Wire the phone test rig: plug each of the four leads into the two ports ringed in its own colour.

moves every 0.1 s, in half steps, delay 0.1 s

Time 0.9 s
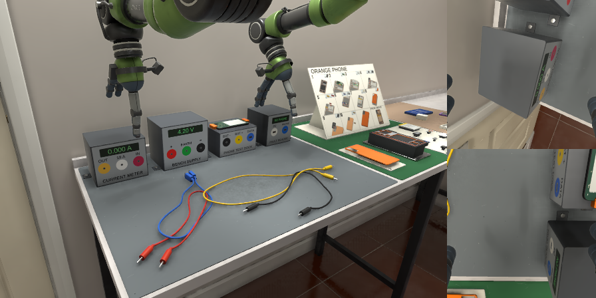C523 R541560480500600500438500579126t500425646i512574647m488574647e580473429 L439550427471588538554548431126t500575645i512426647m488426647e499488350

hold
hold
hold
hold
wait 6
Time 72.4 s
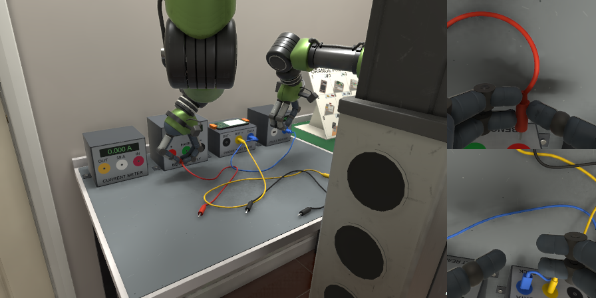C523 R546572464493600506435500424026t500478630i512521631m488521630e603510390 L471589435495600497415495448005t500513628i512492630m488490630e492511363

L498498501501502502500
L495498504
L491498510500502500500
L488498514
L487498516
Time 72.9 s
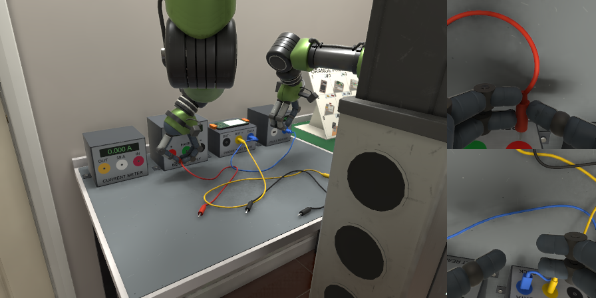C523 R546572464493600506435500424026t500478630i512521631m488521630e603510390 L470589436495600497415494448005t500513628i512492630m488490630e491511364

L489498515
L490498513
L493498509
L494498507
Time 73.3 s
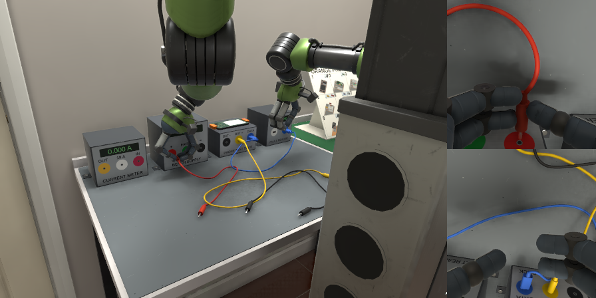C523 R546572464493600506435500424026t500478630i512521631m488521630e603510390 L468589439495600497415494448005t500513628i512492630m488490630e491510367

L496500506
hold
hold
L499498498
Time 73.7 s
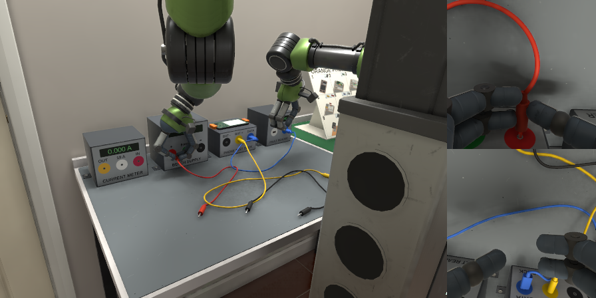C523 R546572464493600506435500424026t500478630i512521631m488521630e603510390 L467589440495600497415494448005t500513628i512492630m488490630e491510368

hold
hold
hold
L498498501t500490494i500508496m500509496
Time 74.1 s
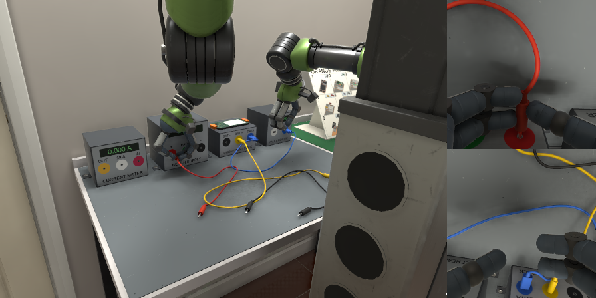C523 R546572464493600506435500424026t500478630i512521631m488521630e603510390 L467589440495600497415494448005t500513628i512492630m488490630e491510368

L497498503t500485490i500512493m500513493
L495498509t500485489m500513492
L493498514i500513493m500513492
L488498518t500486491
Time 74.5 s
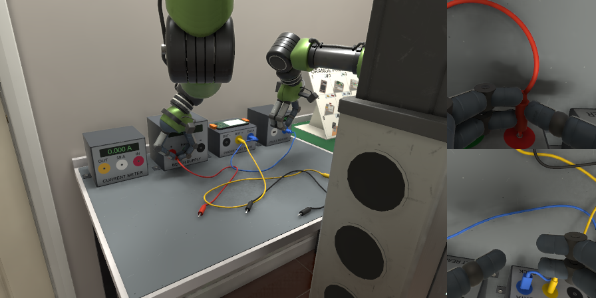C523 R546572464493600506435500424026t500478630i512521631m488521630e603510390 L467589440495600497415494448003t500511626i512492630m488490630e491510369

L487498521t500488492i500512493
L487496521t500490495i500510494m500511494
L488494522503502501500t500492497i500508495m500509495
L488492522t500494497i500507496
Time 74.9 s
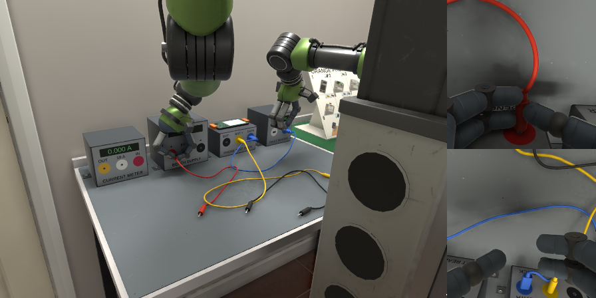C523 R546572463493600506435500424026t500478630i512521631m488521630e603510390 L466589442495600497414494449003t500511627i512492630m488489631e490509371

Lt500494497m500508495
Lt500496499i500505498m500506497
Lt500499501i500503499m500504498
L491496515
hold
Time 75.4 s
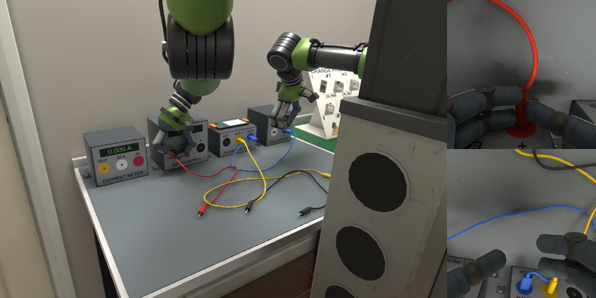C523 R546572463493600506435500424026t500478630i512521631m488521630e603510390 L466589443495600497414494449004t500512628i512492631m488489632e490509372

hold
L493498509
L498500505
L502500499
L504502494
hold
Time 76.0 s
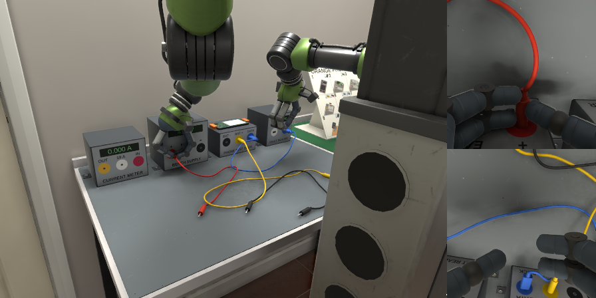C523 R546572464493600506435500424026t500478630i512521631m488521630e603510390 L466589443495600497414494449005t500512628i512491631m488489632e490509371

L502502495
L502502495
hold
hold
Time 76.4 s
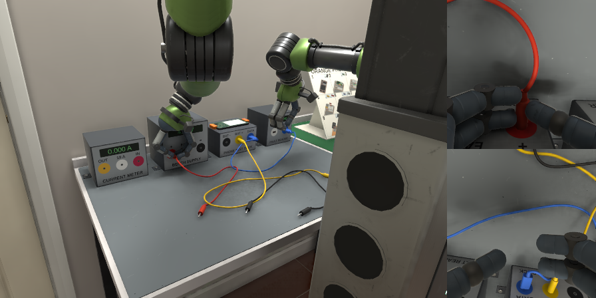C523 R546572464493600506435500424026t500478630i512521631m488521630e603510390 L466589442495600498414494449004t500512629i512492631m488490631e490509370

hold
Lt500499499i500502498m500503498
Lt500503500i500496499m500497499
Lt500508501i500490499m500491499
Lt500509501i500488500m500490500
Lt500508501
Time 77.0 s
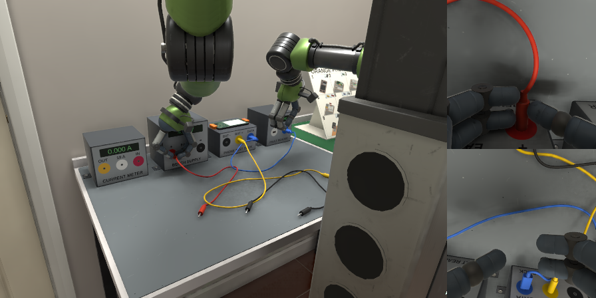C523 R546572464493600506435500424026t500478630i512521631m488521630e603510390 L466589442495600497414494449018t500518629i512484630m488483630e490510370

Lt500504500
hold
hold
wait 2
L500496500
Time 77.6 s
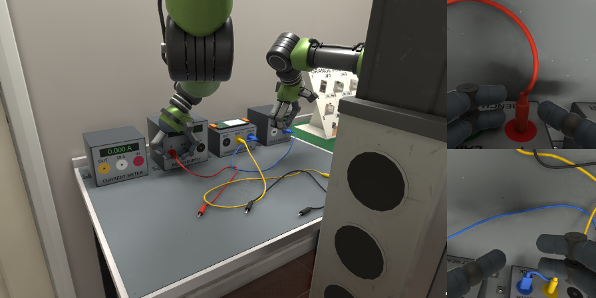C523 R546572464493600506435500424026t500478630i512521631m488521630e603510390 L466589442495600497414494449026t500522629i512479631m488479631e490510370

L501490497
L504482494500496500500
L508472484500492500500
L513470473502480499500
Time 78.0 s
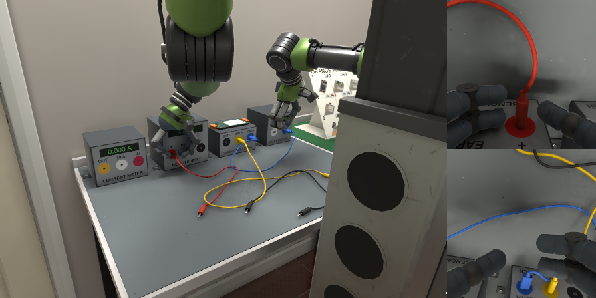C523 R546572464493600506435500424026t500478630i512521631m488521630e603510390 L466587441495600497415494448026t500522629i512479631m488479631e491510369

L518474460504462498500
L523484451507446497500
L523490447515436494500
L524496442525430492500
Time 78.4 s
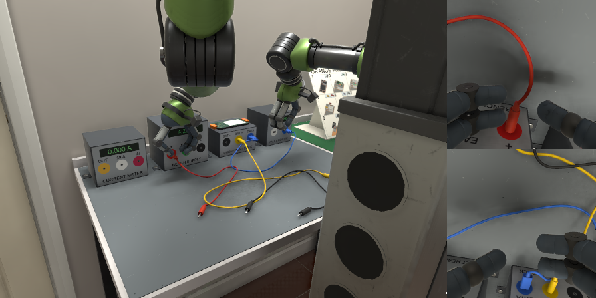C523 R546572464493600506435500424026t500478630i512521631m488521630e603510390 L470583435497600501432498427026t500522629i512479631m488479631e491511363

L524498442531428491500
L525500440532426489500
L525500440528426488500
L525500440523426488500
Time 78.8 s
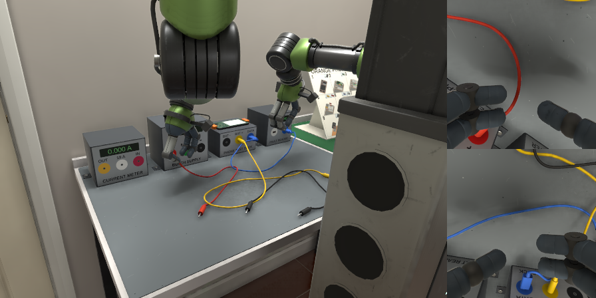C523 R546572464493600506435500424026t500478630i512521631m488521630e603510390 L474583425499598518469517407026t500522629i512479631m488479631e492512347

L525498442517424489500
L527500441512422488500
L527500441505422487500
L527500441501422487500
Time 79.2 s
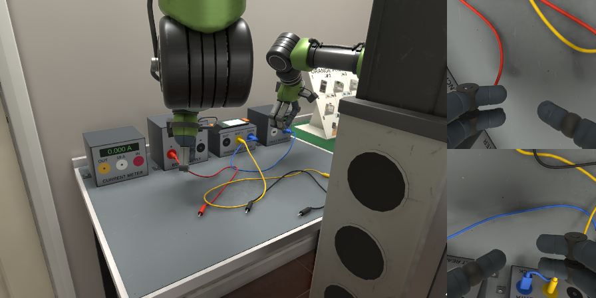C523 R546572464493600506435500424026t500478630i512521631m488521630e603510390 L478583416495597525514525404026t500522629i512479631m488479631e494512335

L528498443495424487500
L526498444490424487500
L524498444486424486500
L524502444482424484500
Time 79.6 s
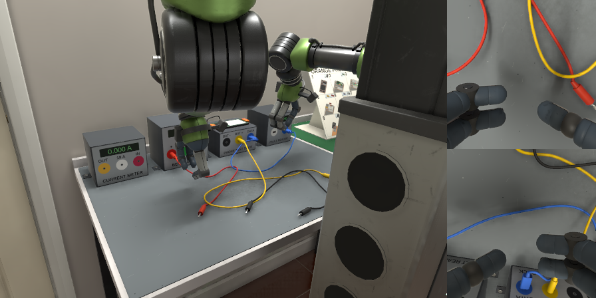C523 R546572464493600506435500424026t500478630i512521631m488521630e603510390 L483583406493598518556519419026t500522629i512479631m488479631e497510328

L525504446479424481500
L524510449478426479500
L522516450478430479500
L518522456482440482500
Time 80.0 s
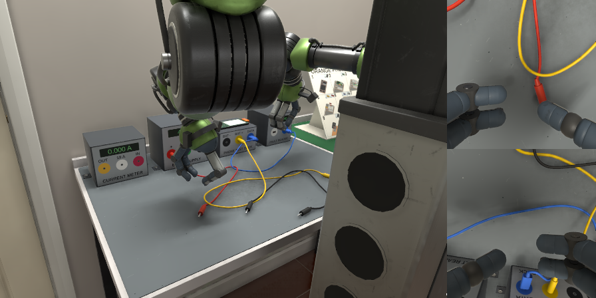C523 R546572464493600506435500424026t500478630i512521631m488521630e603510390 L487585396501600502589500454026t500522629i512479631m488479631e500509325

L514522466488454488500
L510518478493470494500
L506510489497484497500
L502504495
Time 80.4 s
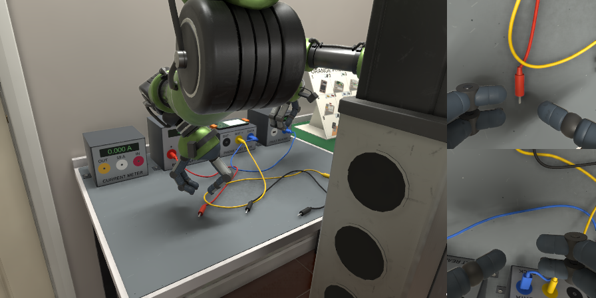C523 R546572463493600506435500424026t500478630i512521631m488521630e603510390 L489588392505600498595495470026t500522629i512479631m488479631e503509323

hold
hold
L501506502
L502514504
L500528506502496499500
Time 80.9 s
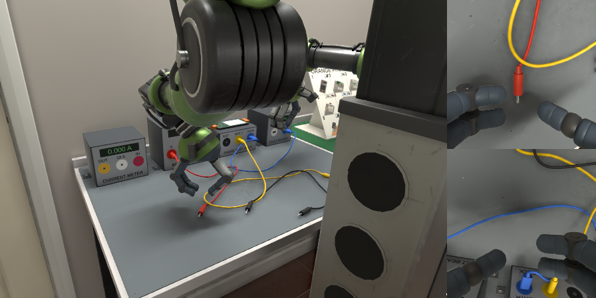C523 R546572464493600506435500424026t500478630i512521631m488521630e603510390 L489588392505600498595494471026t500522629i512479631m488479631e503509323

L501540508
L501544508500494500500
L501544508501496502500
L500536504
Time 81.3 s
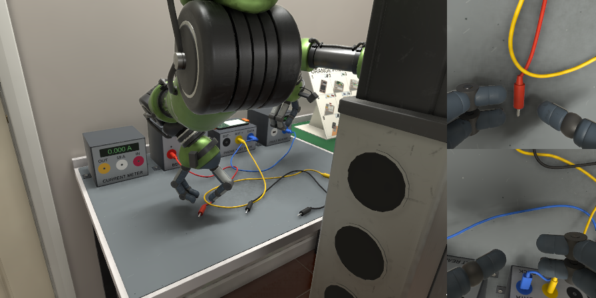C523 R546572464493600506435500424026t500478630i512521631m488521630e603510390 L489596394505600498596494473026t500522629i512479631m488479631e501510326

L501530502
L502520499
L502514499
hold
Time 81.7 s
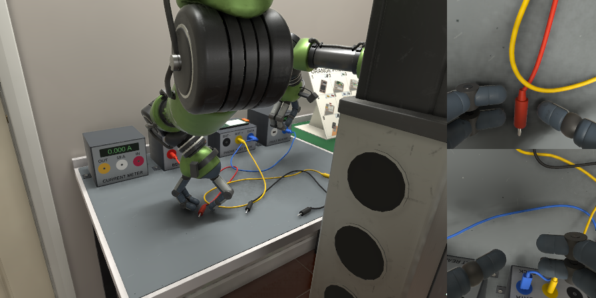C523 R546572464493600506435500424026t500478630i512521631m488521630e603510390 L489600394505600499596495474026t500522629i512479631m488479631e501510327

hold
hold
Lt500495500i500505500m500505500
hold
hold
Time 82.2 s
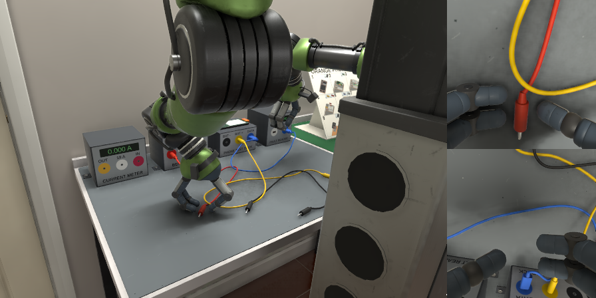C523 R546572463493600506435500424026t500478630i512521631m488521630e603510390 L489600394505600499596495474020t500519629i512482630m488482630e501510327

Lt500495500i500505500m500505500
Lm500504500
Lt500496500i500504500m500504500
L499502498t500496500i500504500m500504500
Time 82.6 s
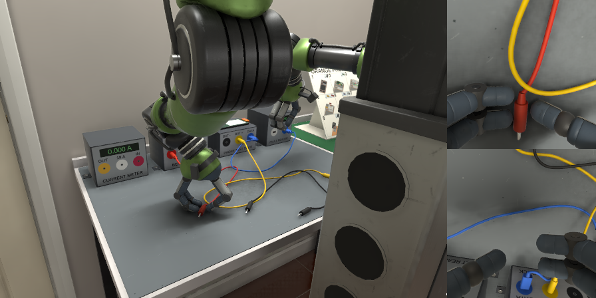C523 R546572463493600506435500424026t500478630i512521631m488521630e603510390 L489600394505600499596495474012t500515629i512486630m488487630e500510328

Lt500496500i500504500m500504500
Lt500498500i500504500m500499500
Lt500501500i500505500
Lt500498499i500500499m500502499
